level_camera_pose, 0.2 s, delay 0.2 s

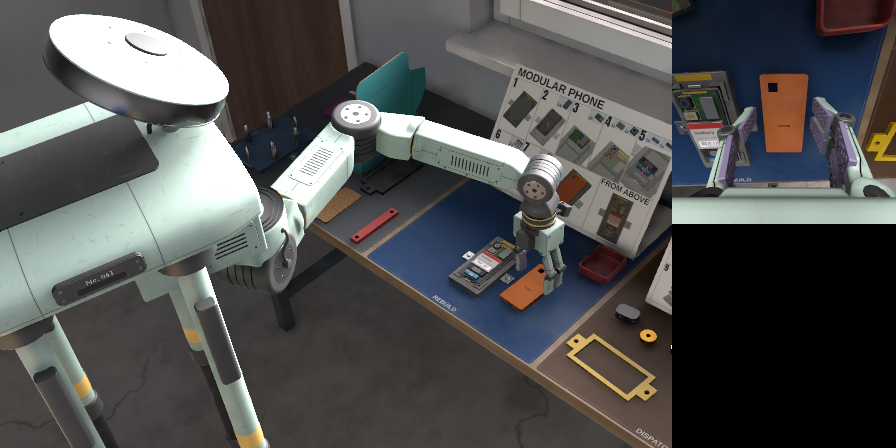R 244 1279 1230, 0 100 0, 63 0 -78, 69. Base. Camera 1315, -9 66 74, 99 13 0
R561820558500600500563500422069 B500500500

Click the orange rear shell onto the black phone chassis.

R561821558500600500563500422069
